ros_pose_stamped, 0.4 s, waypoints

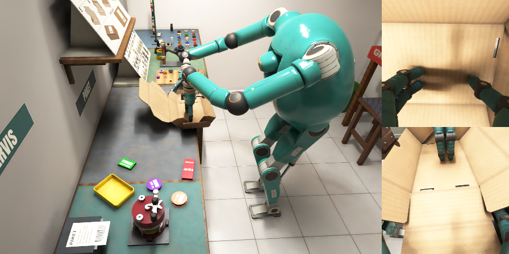R 516 -176 20, -5 81 -59, 100 5 -3, 126, tips 0 -96 131, 12 102 129, -12 83 142. L 513 19 19, 0 -1 -100, -5 100 -1, 70, tips 0 45 145, 12 -42 147, -12 -43 147. Base. Camera 550 1109 838, -3 -77 -63, -100 4 0
right_pose: {position: {x: 0.5156, y: -0.1755, z: 0.0202}, orientation: {x: -0.620, y: -0.641, z: -0.304, w: 0.335}}
right_gripper: {position: 0.1261}
right_thumb: {thumb_x: 0.0000, thumb_y: -0.0962, thumb_z: 0.1311}
right_index: {index_x: 0.0115, index_y: 0.1019, index_z: 0.1293}
right_middle: {middle_x: -0.0115, middle_y: 0.0827, middle_z: 0.1417}
left_pose: {position: {x: 0.5130, y: 0.0194, z: 0.0191}, orientation: {x: 0.027, y: -1.000, z: 0.005, w: 0.000}}
left_gripper: {position: 0.0700}
left_thumb: {thumb_x: 0.0000, thumb_y: 0.0450, thumb_z: 0.1455}
left_index: {index_x: 0.0115, index_y: -0.0417, index_z: 0.1465}
left_middle: {middle_x: -0.0115, middle_y: -0.0426, middle_z: 0.1465}
base: {forward: 0.0000, left: 0.0000, turn_left: 0.000}

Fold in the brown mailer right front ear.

right_pose: {position: {x: 0.5158, y: -0.1715, z: 0.0322}, orientation: {x: -0.619, y: -0.643, z: -0.305, w: 0.331}}
right_thumb: {thumb_x: 0.0000, thumb_y: -0.0917, thumb_z: 0.1345}
right_index: {index_x: 0.0115, index_y: 0.0993, index_z: 0.1316}
right_middle: {middle_x: -0.0115, middle_y: 0.0756, middle_z: 0.1450}
left_pose: {position: {x: 0.5114, y: 0.0190, z: 0.0116}, orientation: {x: 0.029, y: -1.000, z: 0.004, w: 0.002}}
left_gripper: {position: 0.0704}
left_thumb: {thumb_x: 0.0000, thumb_y: 0.0421, thumb_z: 0.1455}
left_index: {index_x: 0.0115, index_y: -0.0470, index_z: 0.1466}
left_middle: {middle_x: -0.0115, middle_y: -0.0453, middle_z: 0.1467}
base: {forward: -0.0003, left: -0.0003, turn_left: 0.000}
